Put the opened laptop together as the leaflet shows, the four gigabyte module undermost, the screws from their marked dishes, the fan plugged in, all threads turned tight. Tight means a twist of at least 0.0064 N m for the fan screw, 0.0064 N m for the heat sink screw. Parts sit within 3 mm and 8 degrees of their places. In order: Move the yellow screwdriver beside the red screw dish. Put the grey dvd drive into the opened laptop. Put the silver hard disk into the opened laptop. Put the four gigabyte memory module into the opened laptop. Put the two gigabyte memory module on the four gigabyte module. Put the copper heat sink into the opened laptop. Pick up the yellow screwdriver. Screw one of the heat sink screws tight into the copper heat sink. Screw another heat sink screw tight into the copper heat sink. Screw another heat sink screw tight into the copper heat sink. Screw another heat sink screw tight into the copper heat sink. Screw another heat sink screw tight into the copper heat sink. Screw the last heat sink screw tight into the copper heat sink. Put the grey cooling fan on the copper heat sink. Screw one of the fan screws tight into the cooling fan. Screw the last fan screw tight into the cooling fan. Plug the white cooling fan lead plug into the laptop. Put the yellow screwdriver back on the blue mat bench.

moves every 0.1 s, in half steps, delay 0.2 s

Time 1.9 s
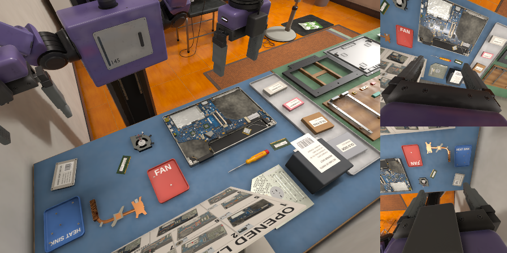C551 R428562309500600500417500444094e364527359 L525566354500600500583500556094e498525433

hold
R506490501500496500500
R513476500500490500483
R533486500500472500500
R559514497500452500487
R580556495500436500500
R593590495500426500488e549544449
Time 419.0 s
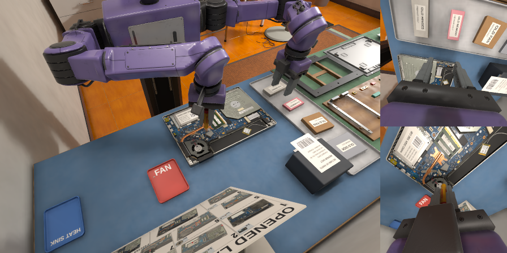C551 R508613350500600500597500476016e425562357 L577615387500600500546500411050e594579467

R498504501500670500500e504442525
R500504503500670500500
R500504503500670500500e509444531
R500504503500670500500
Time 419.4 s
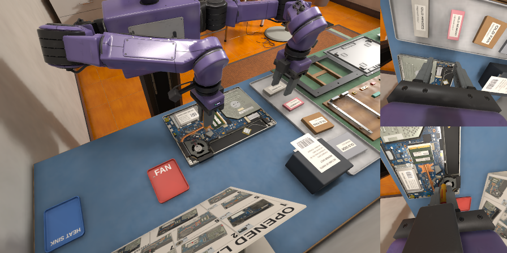C551 R508613350500600500542500409016e425553361 L577615387500600500546500411050e594579467

R500504503500670500500
R500504503500670500500e519446544
R501504502500672500500
R501504502500672500500
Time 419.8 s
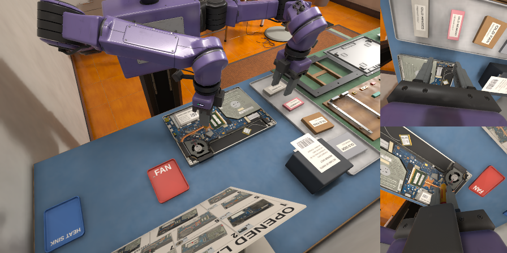C551 R508613350500600500455500411016e427544366 L577615387500600500546500411050e594579467

R501504502500672500500e531456552
R503504500500670500500
R503504500500670500500e530470548
R503504500500670500500
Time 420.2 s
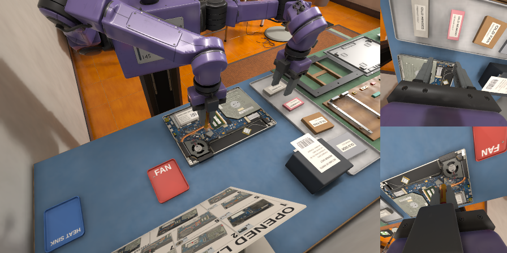C551 R508613350500600500402500480016e430535373 L577615387500600500546500411050e594579467

R502504499500670500500e535476551
R502504499500670500500
R502504499500662500500
R502504499500620500500
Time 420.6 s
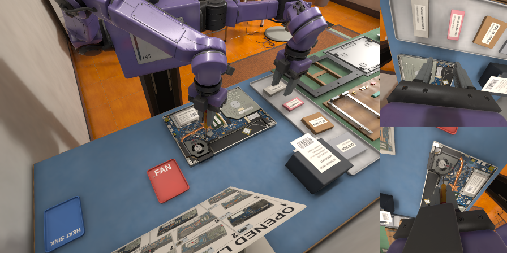C551 R509613350500600500423500564016e435531381 L577615387500600500546500411050e594579467

R500504500498572501500
hold
hold
hold
